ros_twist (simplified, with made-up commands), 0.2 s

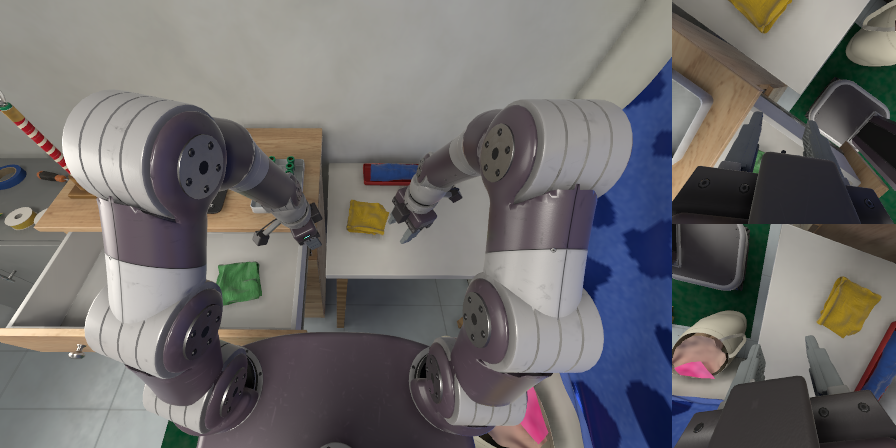R 415 -166 225, 9 12 -99, 90 41 13, 50. L 396 61 230, 22 -16 -96, -90 -41 -14, 50. Base. Head 0 55. Camera 15 -4 823, 57 0 -82, 0 -100 0

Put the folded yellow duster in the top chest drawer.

right_twist: {linear: {x: 0.000, y: -0.002, z: 0.000}, angular: {x: 0.00, y: 0.00, z: 0.00}}
right_gripper: {position: 0.050}
left_twist: {linear: {x: 0.001, y: -0.002, z: 0.000}, angular: {x: 0.00, y: 0.00, z: 0.00}}
left_gripper: {position: 0.050}
cmd_vel: {linear: {x: 0.024, y: -0.112}, angular: {z: 0.00}}
head: {pan: 0.00, tilt: 0.00}
